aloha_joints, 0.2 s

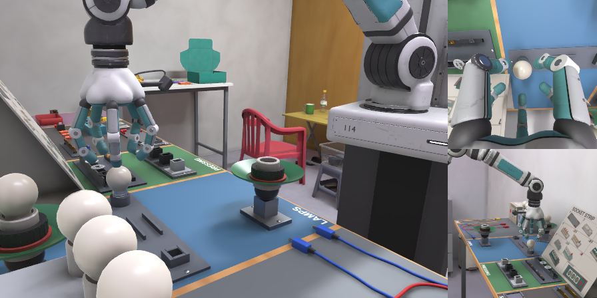R joints 28 37 82 0 61 -49, 605 -291 106, 0 0 -100, 94 35 0, 69, tips 0 -42 146, 40 -13 146, 25 34 146, -25 34 146, -41 -13 146. Torso joints 619. Camera 928 259 289, -71 -64 -28, -67 74 2
[0.492, 0.650, 1.434, 0.001, 1.056, -0.850, 0.44, 0.000, -0.042, 0.146, 0.040, -0.013, 0.146, 0.025, 0.034, 0.146, -0.025, 0.034, 0.146, -0.041, -0.013, 0.146, 0.619]

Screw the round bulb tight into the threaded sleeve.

[0.492, 0.649, 1.439, 0.000, 1.051, -0.848, 0.44, 0.000, -0.043, 0.146, 0.041, -0.014, 0.147, 0.025, 0.034, 0.146, -0.025, 0.035, 0.146, -0.042, -0.014, 0.146, 0.619]
